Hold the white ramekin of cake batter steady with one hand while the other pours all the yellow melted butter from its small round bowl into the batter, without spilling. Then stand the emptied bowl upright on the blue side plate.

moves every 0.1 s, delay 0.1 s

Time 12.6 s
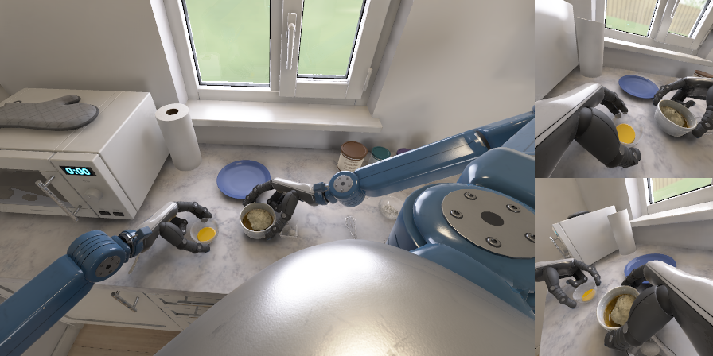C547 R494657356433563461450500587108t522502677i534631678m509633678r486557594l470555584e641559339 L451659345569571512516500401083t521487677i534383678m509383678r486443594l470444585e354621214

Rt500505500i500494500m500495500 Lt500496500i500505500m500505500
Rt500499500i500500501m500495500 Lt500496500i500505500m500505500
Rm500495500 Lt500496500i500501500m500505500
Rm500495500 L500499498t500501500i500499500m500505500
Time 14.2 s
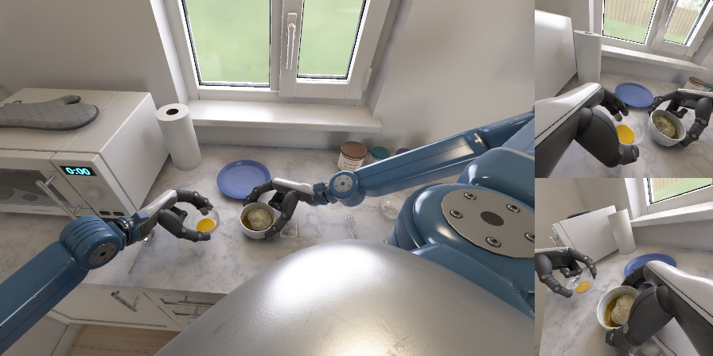C547 R494657356433563461450500587100t521505677i534628678m508625678r486558583l470558575e641559339 L456643349570571511516500401071t521482676i534389678m509392678r486442583l470442575e354617224

Rr499502498l500501498 L534486526502501505500
L530493521504501511500r500498499l500499499
L522495514506500514500
Rr500502499 L515496509506500513500
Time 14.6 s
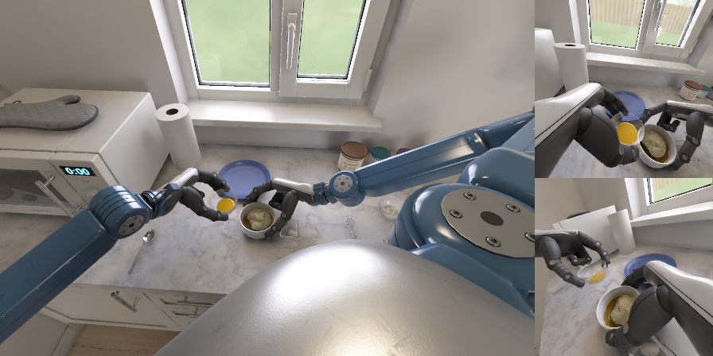C547 R493657356433563461450500587100t522505677i534628678m509625678r486559580l469559572e640559338 L469638359562578512513505401071t521482676i534389678m509392678r486441580l469441573e362616241

L509497504505500510500r499498499
L505499501503500506500
L503499500501500503500
L501499499501500501500
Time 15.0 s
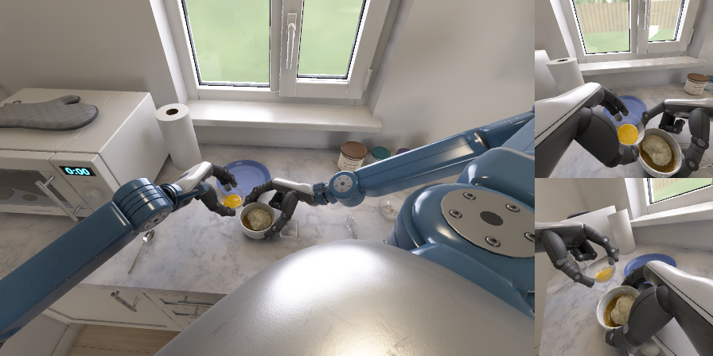C547 R493657356433563461450500587100t522505677i534628678m509625678r486561580l469559572e640558339 L472638362551584517512512402071t521482676i534389678m509392678r485439579l469440572e364616246

hold
hold
hold
hold
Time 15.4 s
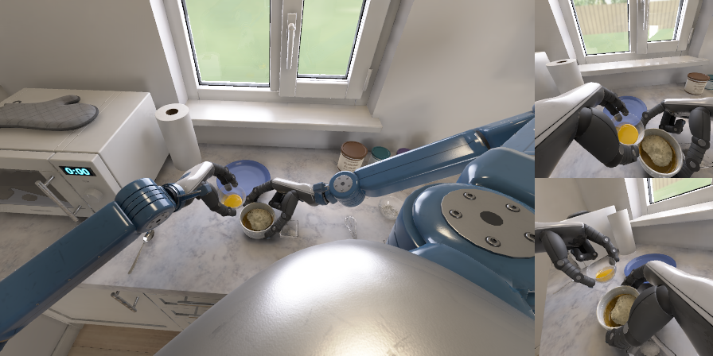C547 R493657356433563461450500587100t522505677i534628678m509625678r486561580l469559572e640559339 L472638362551584517512513402071t521482676i534389678m509392678r485439579l469440572e364616245

hold
hold
hold
hold
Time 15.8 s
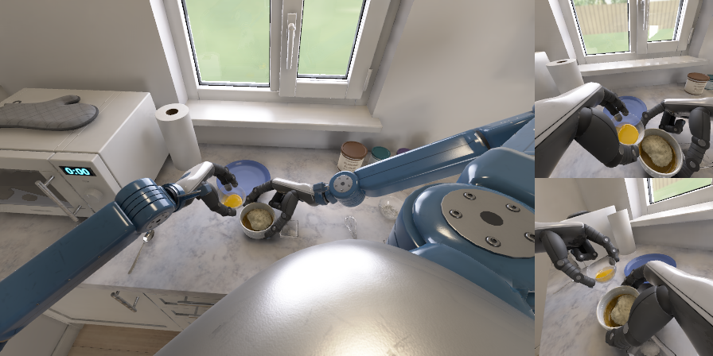C547 R493657356433563461450500587100t522505677i534628678m509625678r486561580l469559572e640559339 L472638362551584517512513402071t521482676i534389678m509392678r485439579l469440572e364616245

R499498498
hold
hold
hold
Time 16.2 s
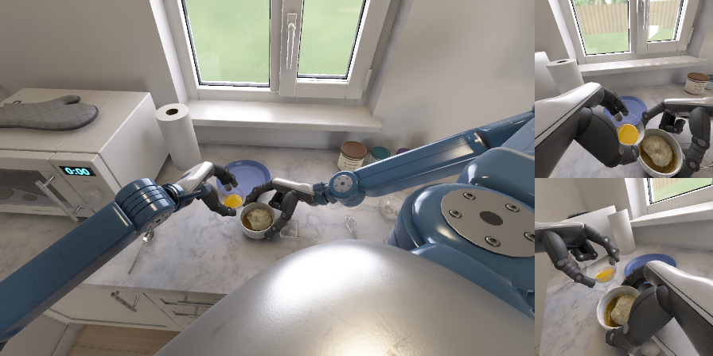C547 R493657356433563461450500587100t521505677i534628678m508625678r486561580l469559572e640558339 L472638362551584517512513402071t521482676i534389678m509392678r485439579l469440572e364616245

hold
hold
hold
L500498499500500501500
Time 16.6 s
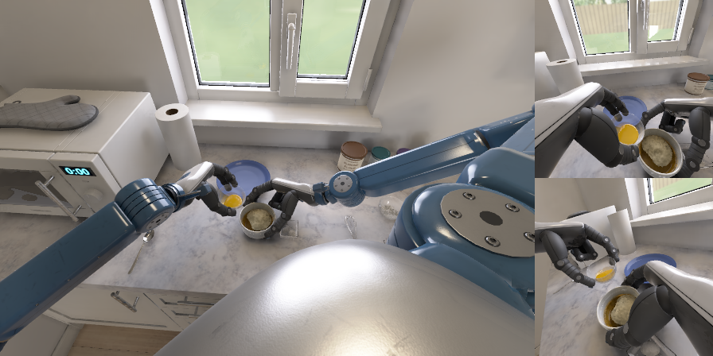C547 R493657356433563461450500587100t521505677i534628678m508625678r486561580l469559572e640558339 L472638362551584517512513402071t521482676i534389678m509392678r485439579l469440572e364616245

L503497498501500504500
L506496496503500508500
L510495494505500512500
L512494494506500515500t502486499m500507498e508491521
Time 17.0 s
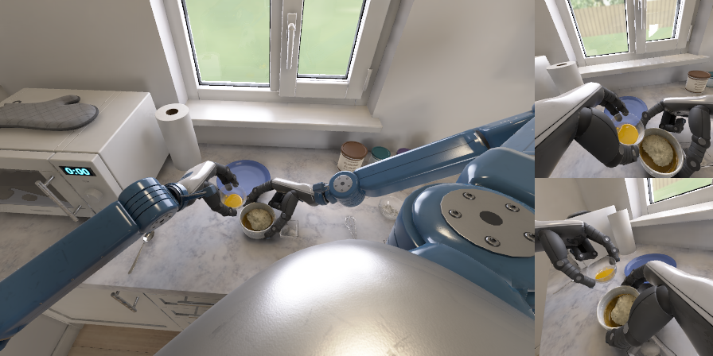C547 R493657356433563461450500587100t521505677i534628678m508625678r486561580l469559572e640558339 L473638361544588520511517402071t521482676i534389678m509392678r485439579l469440572e366615248

L512494494506500517500
Rt502512500i499495500 L511495495506500518500
L510496495506500518500
L508497496506500517500
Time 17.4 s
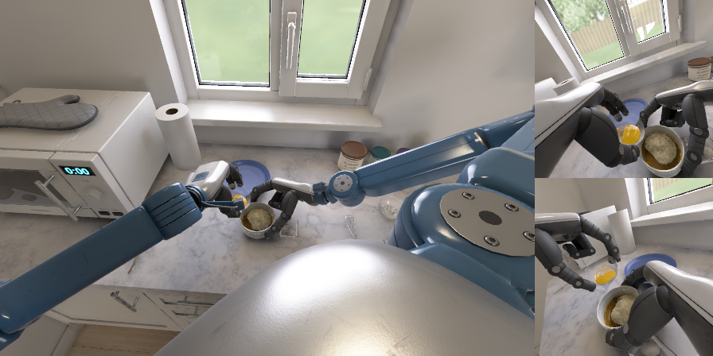C547 R493657356433563461450500587100t522505677i534628678m508625678r486561580l469559572e640558339 L476636360521593529506528404071t522482677i534389678m509392678r485439579l469440572e370611258

L506497496505500515500
L506497496505501513500
L505499497504500512500e509490516
L504500497503500511500
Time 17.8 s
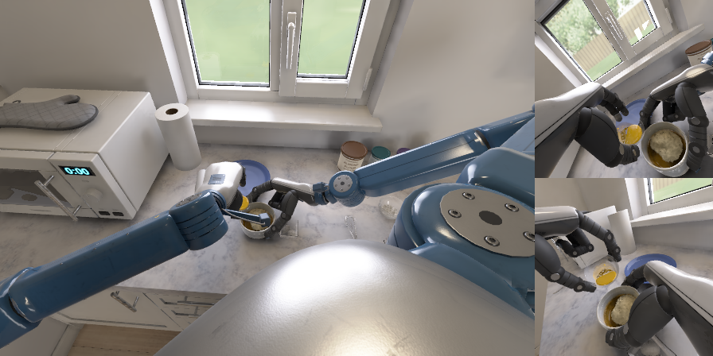C547 R493657356433563461450500587100t522505676i533628678m508625678r486561580l469559572e640558339 L478636359502593537499537407071t522482677i534389678m509392678r485439579l469440572e374608264

L504499497503500510500
L505499497503500509500
L504499497504500509500
L504500496504500509500
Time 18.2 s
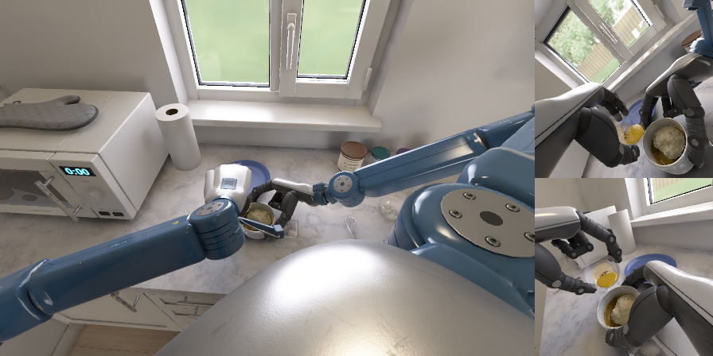C547 R493657356433563461450500587100t522505676i533628678m508625678r486561580l469559572e640558339 L479636359488590541493541409071t522482677i534389678m509392678r485439579l469440572e378606269

L504500496503500510500
L505500497503500510500t499486499
L505500497503500510500e511492514
L505501497503500509500e511492513
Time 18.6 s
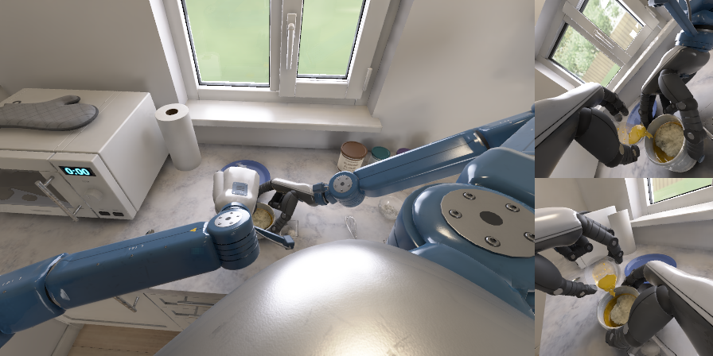C547 R493657356433563461450500587100t522505676i533628678m508625678r486561580l469559572e640559339 L480636358476585546487544411071t522482677i534389678m509392678r485439579l469440572e382604274

L505500497504500509500e512493513
L505500496504500510500e513496512
L506501496503500510500e515506507
Rt500512501 L506501496503500510500e516516502
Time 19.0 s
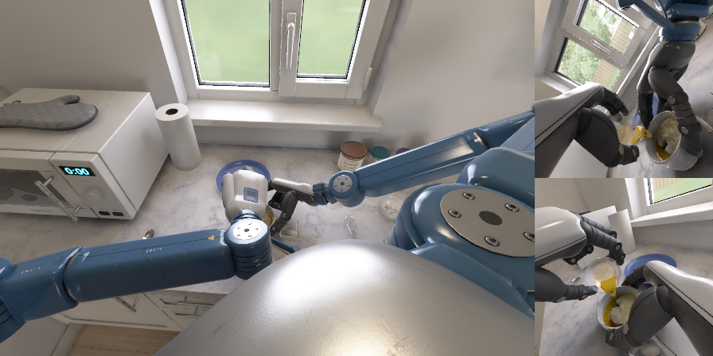C547 R493657356433563461450500587100t522505676i533628678m508625678r486561580l469559572e640558339 L482636358464578551480547414071t521482677i534389678m509392678r485439579l469440572e387603278

L505501496504500511500e516520499
L505501496504500512500e516520498
L506501496505500512500e517519498
L507501496505500512500e517519498
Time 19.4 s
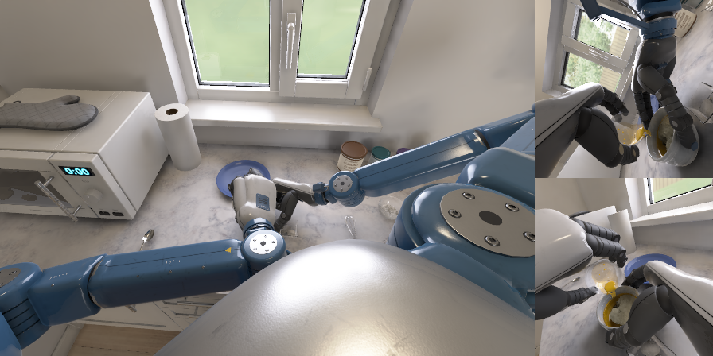C547 R493657356433563461450500587100t522505677i533628678m508625678r486561580l469559572e640558339 L483637357452568555473548417071t521482677i534389678m509392678r485439579l469440572e394612277

L506501496505500512500e516519497
L505501497505500511500e514517496
L505501497503500509500e511514496
L503500497502500506500e508511496
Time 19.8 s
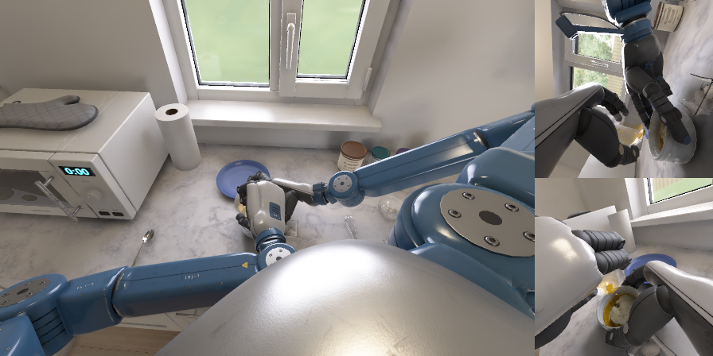C547 R493657356433563461450500587100t522505677i533628678m508625678r486561580l469559572e640558339 L485637357441555559464548420071t521482677i534389678m509392678r485439579l469440572e400619276

hold
hold
hold
hold
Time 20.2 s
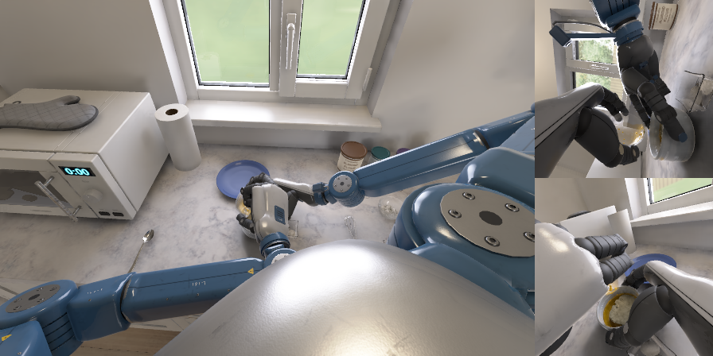C547 R493657356433563461450500587100t522505677i533628678m508625678r486561580l469559572e640558339 L485637356439552560463548420071t521482677i534389678m509392678r485439579l469440572e401620275

hold
hold
hold
hold
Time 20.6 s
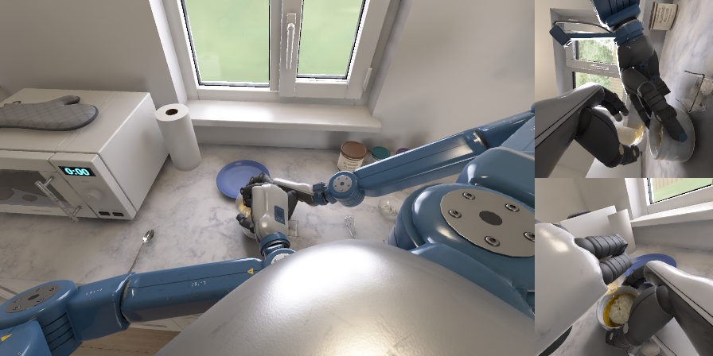C547 R493657356433563461450500587100t522505677i533628678m508625678r486561580l469559572e640558339 L485637356440552560463548420071t521482677i534389678m509392678r485439579l469440572e401620275

hold
hold
hold
hold
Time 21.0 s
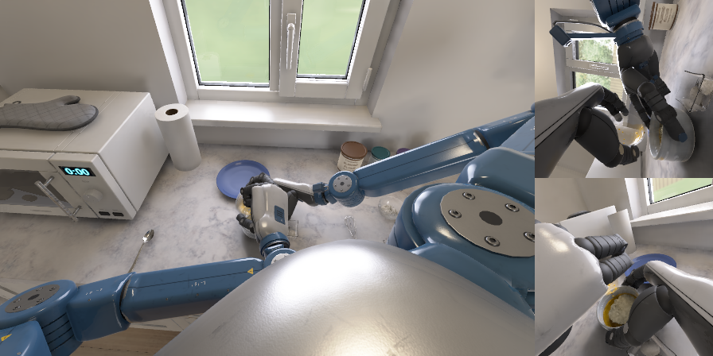C547 R493657356433563461450500587100t522505677i533628678m508625678r486561580l469559572e640558339 L485637356440553560463548420071t521482677i534389678m509392678r485439579l469440572e401620275

hold
hold
hold
hold
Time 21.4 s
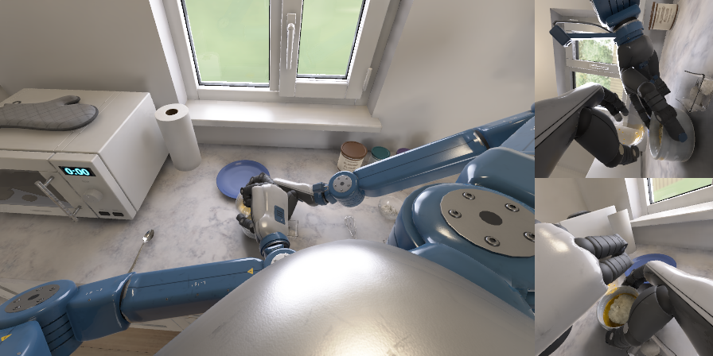C547 R493657356433563461450500587100t522505677i533628678m508625678r486561580l469559572e640558339 L485637356440553560463548420071t521482677i534389678m509392678r485439579l469440572e401620275

hold
hold
hold
hold
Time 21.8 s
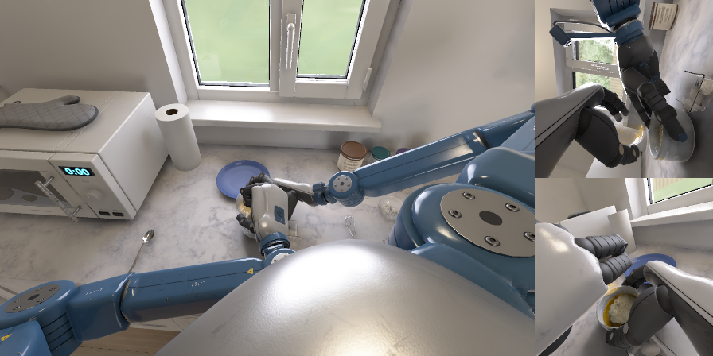C547 R493657356433563461450500587100t522505677i533628678m508625678r486561580l469559572e640558339 L485637356440553560463548420071t521482677i534389678m509392678r485439579l469440572e401620275

hold
hold
hold
hold
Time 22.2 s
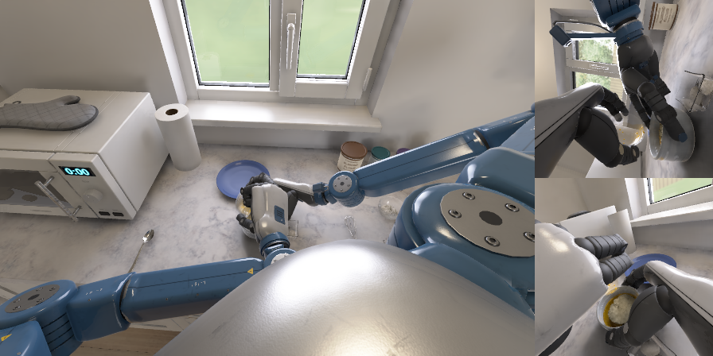C547 R493657356433563461450500587100t522505677i533628678m508625678r486561580l469559572e640558339 L485637356440553560463548420071t521482677i534389678m509392678r485439579l469440572e401620275

hold
Lt501486499m500506499
hold
hold
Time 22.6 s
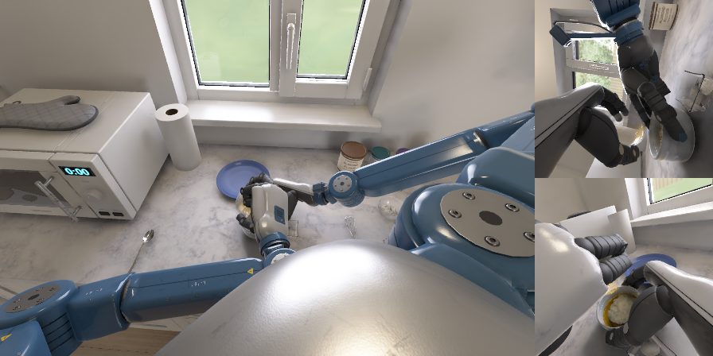C547 R493657356433563461450500587100t522505677i533628678m508625678r486561580l469559572e640558339 L485637356440553560463548420071t521482677i534389678m509392678r485439579l469440572e401620275

hold
hold
hold
Rt499512500i500495501
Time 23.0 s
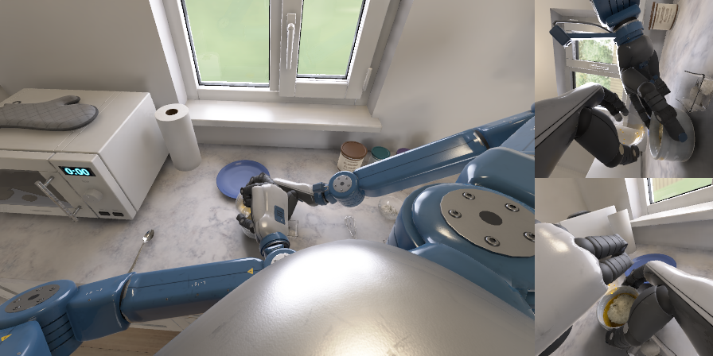C547 R493657356433563461450500587100t522505677i533628678m508625678r486561580l469559572e640558339 L485637356440553560463548420071t521482677i534389678m509392678r485439579l469440572e401620275

L500498499500500499500
L498498499499500497500e500509493
L496497500498500493500e498518485
L494497501496500488500
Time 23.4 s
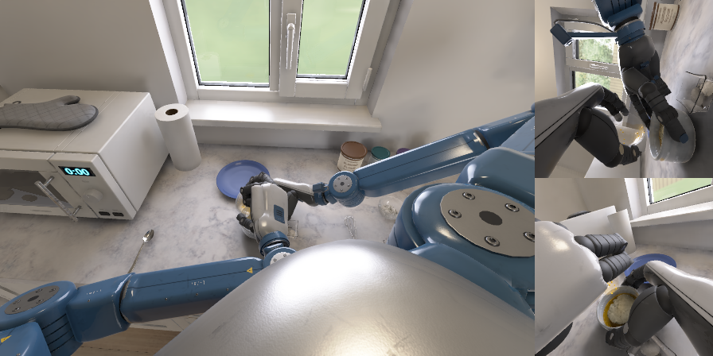C547 R493657356433563461450500587100t521505677i534628678m508625678r486561580l469559572e640558339 L485637356441555559464548420071t521482677i534389678m509392678r485439579l469440572e400624272

L492496501495500485500e490506488
L491496501495500484500e487503489
L491495502495500483500e488506487
R500498498500500500500 L491496502494500483500e489508485
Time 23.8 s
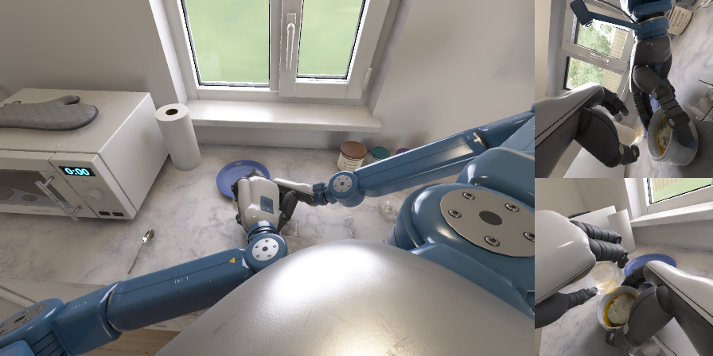C547 R493657356433563461450500587100t521505677i534628678m508625678r486561580l469559572e640558339 L483637357455572553475548416071t521483677i534389678m509392678r485439579l469440572e396627266

L491494502494500483500e490507486
L491495501494500483500e490507485
L492495501494500483500e491508485
R499498499 L492495502495500483500e492508485
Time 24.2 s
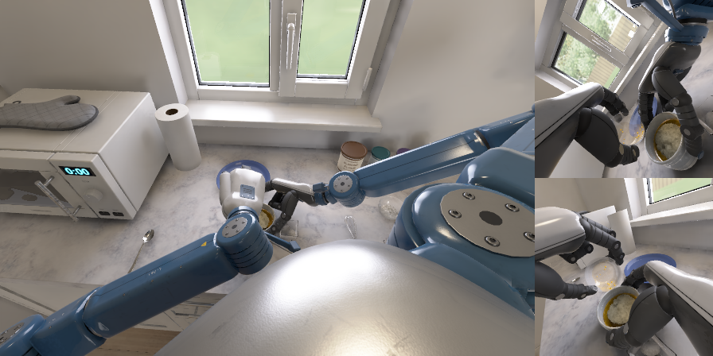C547 R493657356433563461450500587100t521505677i534628678m508626678r486561580l469559572e640558339 L480636358476586545487543411071t521482677i534389678m509392678r485439579l469440572e392630260

L492497502495500483500e492508485
L491498501494500483500
L492495504494500483500
L493489510494500483500
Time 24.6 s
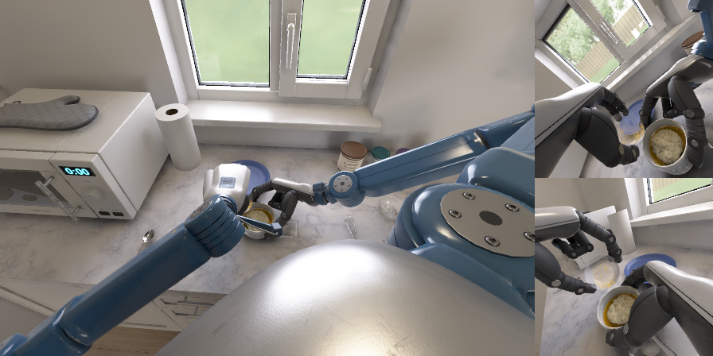C547 R493657356433563461450500587100t521505677i534628678m508625678r486561580l469559572e640558339 L478636359499593536498536407071t521482677i534389678m509392678r485439579l469440572e389633254

L494483517494500483500
L494481523494500483500
Rt501512500 L494485527495499483500e503496508
L494491529495499483500
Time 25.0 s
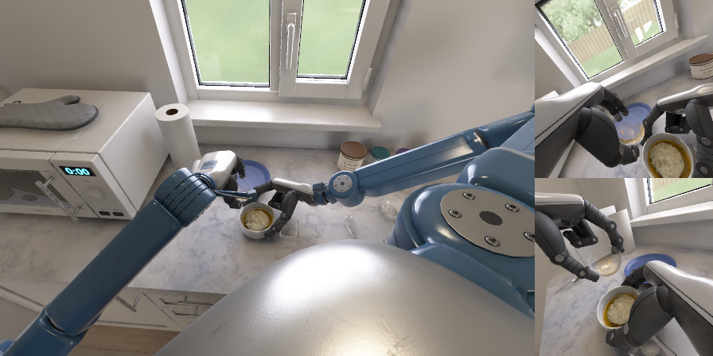C547 R493657356433563461450500587100t521505677i534628678m508625678r486561580l469559572e640558339 L477630368523594526505526404071t521482677i534389678m509392678r485439579l469440572e389632256

L494497530495499483500
L495503531495499482500
L495509531495499482500
L495514531495499483500
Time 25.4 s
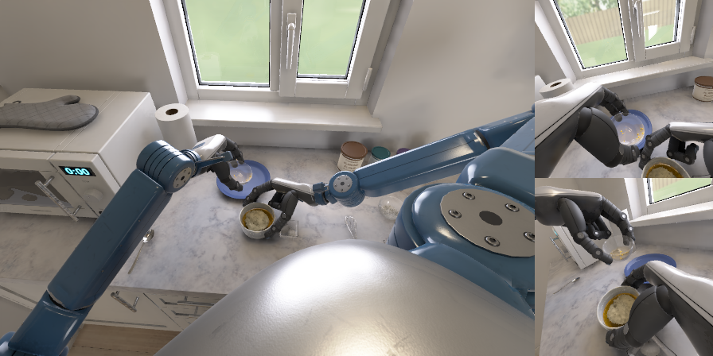C547 R493657356433563461450500587100t521505676i534628678m508625678r486561580l469559572e640558339 L476630381547587517511514402071t521482677i534389678m509392678r485439579l469440572e393633258

L496517530495499483500
L496522529495499483500e514503506
L497527527496499487500e508499508
L499530525499498493500e501492510
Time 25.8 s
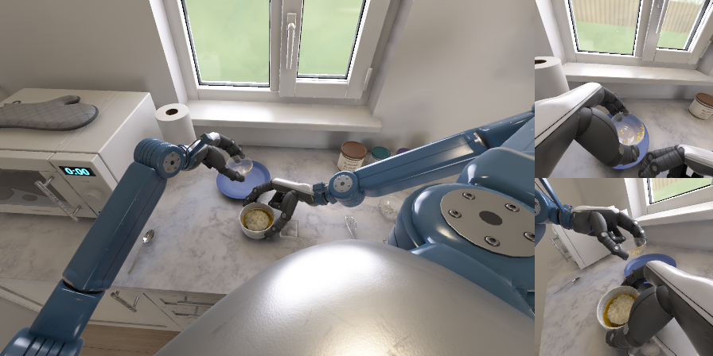C547 R493657356433563461450500587100t521505676i534628678m508625678r486561580l469559572e640559339 L476637394567573509512501401071t521482677i534389678m509392678r485439579l469440572e398633262

L500527519e496489509
L500519511e495489507
Rt502512501 L500512504e497494504
hold
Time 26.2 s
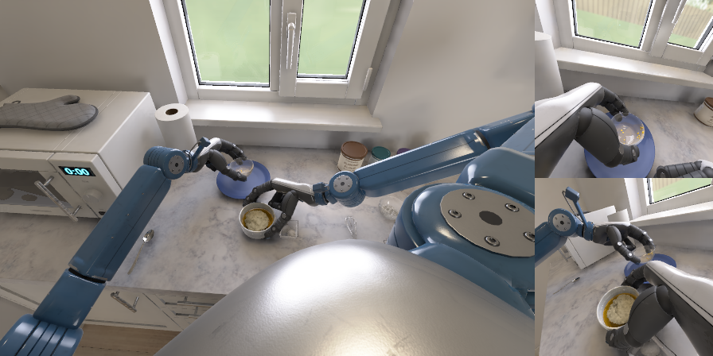C547 R493657356433563461450500587100t521505676i534628678m508625678r486561580l469559572e640558338 L476647402570570509513499401071t521482677i534389678m509392678r485439579l469440572e396628264

hold
hold
hold
hold
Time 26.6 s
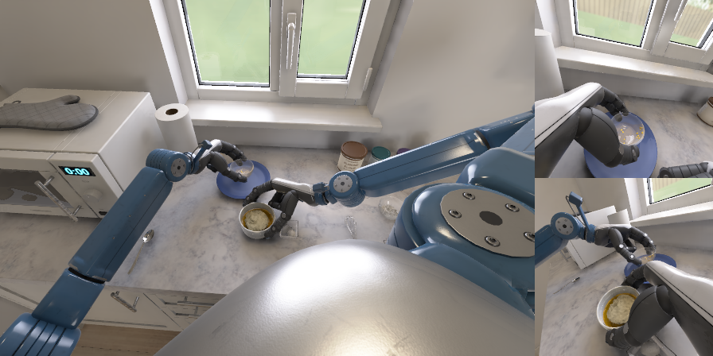C547 R493657356433563461450500587100t521505677i534628678m508625678r486561580l469559572e640558338 L476648402570571510514500401071t521482677i534389678m509392678r485439579l469440572e396629264

hold
hold
hold
hold
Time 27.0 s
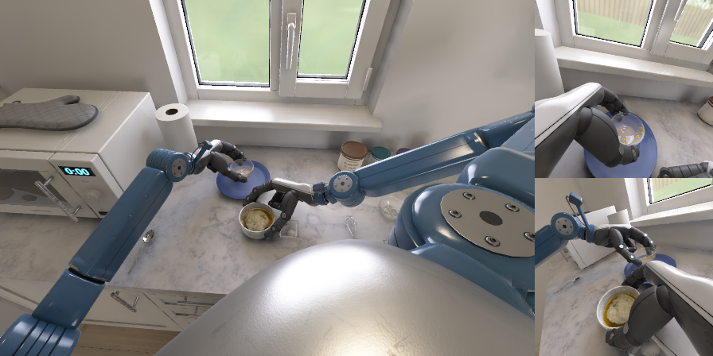C547 R493657356433563461450500587100t521505677i534628678m508625678r486561580l469559572e640558338 L476648402570571510514500401071t521482677i534389678m509392678r485439579l469440572e396629264

hold
hold
hold
hold
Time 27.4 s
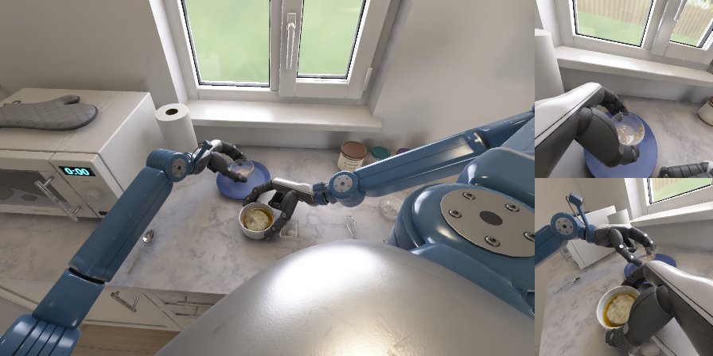C547 R493657356433563461450500587100t521505677i534628678m508625678r486561580l469559572e640558338 L476648402570571510514500401071t521482677i534389678m509392678r485439579l469440572e396629264

hold
hold
hold
hold
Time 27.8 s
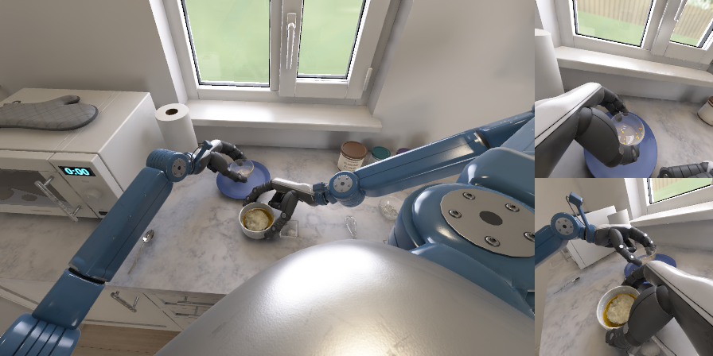C547 R493657356433563461450500587100t521505677i534628678m508625678r486561580l469559572e640558338 L476648402570571510514500401071t521482677i534389678m509392678r485439579l469440572e396629264

hold
hold
hold
hold
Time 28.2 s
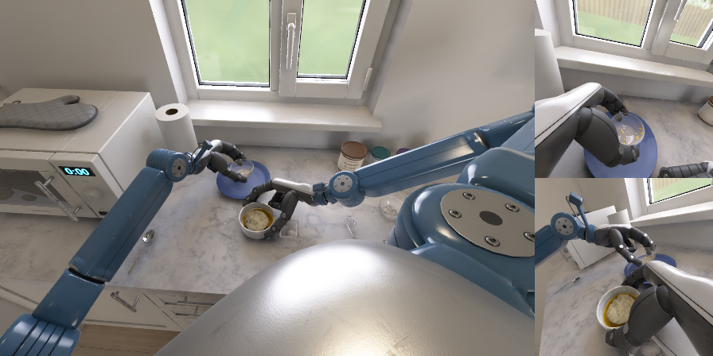C547 R493657356433563461450500587100t521505677i534628678m508625678r486561580l469559572e640558338 L476648402570571510514500401071t521482677i534389678m509392678r485439579l469440572e396629264

hold
hold
hold
hold
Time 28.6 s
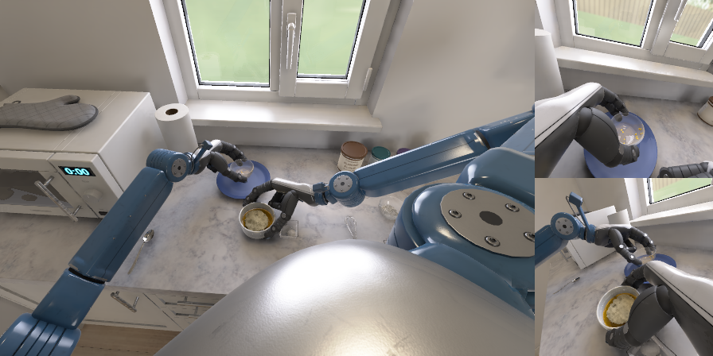C547 R493657356433563461450500587100t521505677i534628678m508625678r486561580l469559572e640558338 L476648402570571510514500401071t521482677i534389678m509392678r485439579l469440572e396629264

hold
hold
hold
hold
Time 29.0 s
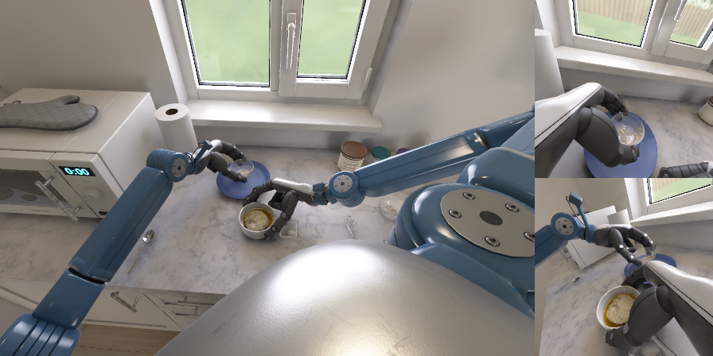C547 R493657356433563461450500587100t521505677i534628678m508625678r486561580l469559572e640558338 L476648402570571510514500401071t521482677i534389678m509392678r485439579l469440572e396629264

Rt502511500i500496500 L499503500
Rt501505500i500498500m500497500 L499509501
Rt500499500i500500501m500501500 L500515500
Ri500501500 L500516499
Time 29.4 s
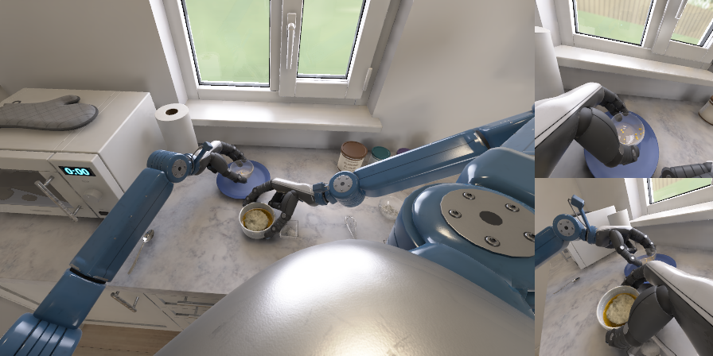C547 R493657356433563461450500587101t522504676i534628678m508626678r486561580l469559572e640558338 L476651403570571510514500401071t521482677i534389678m509392678r485439579l469440572e397630264

Rm500501500 L500513499
Rt500499500i500501500m500501500 L500510499
Rt500498500i500502500m500502500 L500506498
Rt500495500i500506500m500507500r500499502l500499502 L500503498
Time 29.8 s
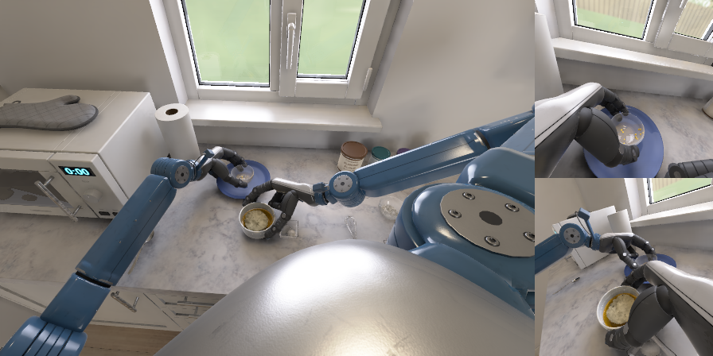C547 R493657356433563461450500587105t521503677i534630679m508627678r486561580l469559572e640558338 L476657403570571510514500401070t522482677i534389678m509392678r485439579l469440572e398631263

Rt500492500i500509500m500511500r500500505 L500501498500500501500
Rt500490500i500511500m500512500r500498505l501498507 L500501499
Rt500490499i500510499m500511499r500495506l501498505
Rt500491499i500508499m500510500r500497506l502497505
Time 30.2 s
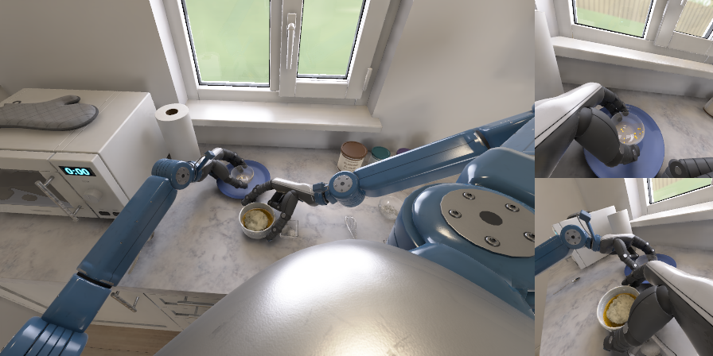C547 R493657356433563461450500587128t521492677i534643679m508640678r486559585l469557577e640558339 L476658403569571510514500401070t523482677i534389678m509393678r485439579l469440572e398631263

Rt500494499m500507500r500498505l501498504 Lt498487499i500507500
hold
Rr500500503l500500502
Rl500501502 Lt498489499i500505499m500505499
